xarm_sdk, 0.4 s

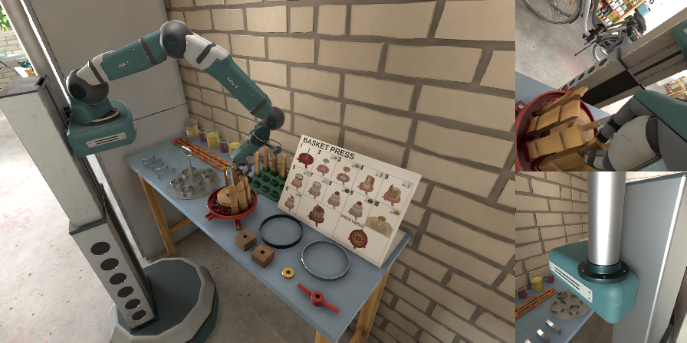R 446 -265 996, 8 20 -98, -95 31 -1, 0, tips 16 36 124, 17 55 126, 6 44 63. Base. Camera 125 -1022 1535, 37 75 -55, 87 -49 -7
arm.set_servo_cartesian([446.4, -265.1, 996.2, -179.3, 12.3, -107.9])
arm.set_gripper_position(0)
arm.move_thumb(15.6, 36.2, 124.3)
arm.move_index(17.0, 54.6, 125.8)
arm.move_middle(6.5, 44.3, 63.3)
base.move(0.0, 0.0, 0.0)

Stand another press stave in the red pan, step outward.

arm.set_servo_cartesian([446.5, -265.0, 990.1, -179.2, 12.5, -108.0])
arm.set_gripper_position(1)
arm.move_thumb(16.3, 43.4, 122.1)
arm.move_index(18.0, 46.3, 123.0)
arm.move_middle(6.5, 44.3, 63.2)
